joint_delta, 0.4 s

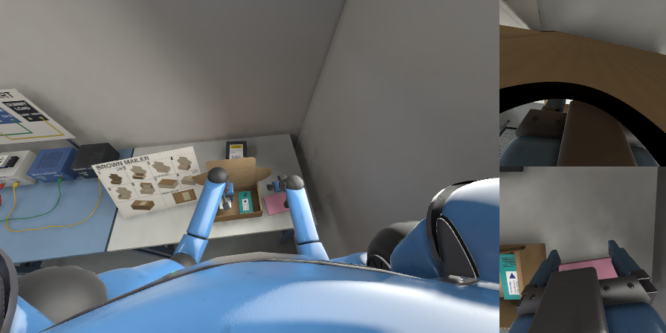R joints 0 -8 100 4 -67 -8, 483 -202 66, 43 6 -90, 13 -99 0, 94. L joints -22 4 95 0 -99 23, 431 72 85, -1 0 -100, 0 -100 0, 53. Torso joints 830. Base. Camera 99 -8 901, 52 -6 -85, -12 -99 0

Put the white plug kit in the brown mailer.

R500501499501500499501 L500503384498617500515 B500500500
